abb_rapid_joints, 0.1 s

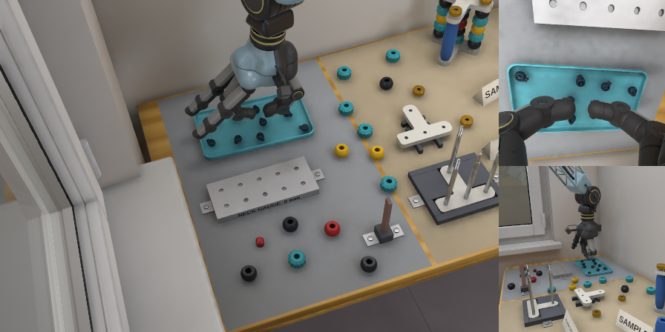R joints -13 49 16 84 -5 46 -68, 763 350 839, -2 15 -99, -9 98 15, 14, tips 0 -20 158, 30 123 159, 0 17 160, -30 123 159. Torso joints 448. Base. Camera -47 462 1715, 62 -6 -78, -19 -98 -8
MoveAbsJ [-13.4,49.3,16.0,83.6,-5.4,45.8,-67.9], vmax, fine, tool0;
g_MoveTo 13.8;
Set_thumb [0.0,-19.8,157.8];
Set_index [30.3,122.7,158.9];
Set_middle [0.0,17.3,159.6];
Set_ring [-30.3,122.7,158.9];
Set_torso [447.5];
Set_base [0.0,0.0,0.0];

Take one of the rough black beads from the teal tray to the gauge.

MoveAbsJ [-13.7,50.5,15.9,84.3,-5.8,44.0,-68.0], vmax, fine, tool0;
g_MoveTo 14.0;
Set_thumb [0.0,-19.9,157.7];
Set_index [30.3,124.8,156.9];
Set_middle [0.0,17.4,159.5];
Set_ring [-30.3,124.8,156.9];
Set_base [-0.1,0.0,0.0];
